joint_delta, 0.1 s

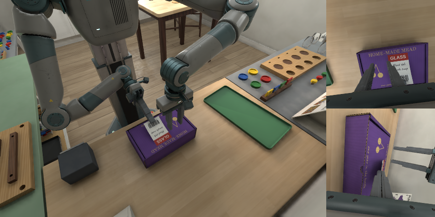R joints 28 22 -90 128 -38 -102 -10, 472 -31 113, 91 2 -42, 42 1 91, 0. L joints 81 20 -100 102 -101 79 -96, 553 37 132, 0 0 -100, 2 -100 0, 40. Torso joints 816. Base. Camera 877 -192 674, -58 32 -75, 53 85 -5

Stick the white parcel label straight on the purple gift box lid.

R491504495487491513512499 L482425500438491497517500 B500500500
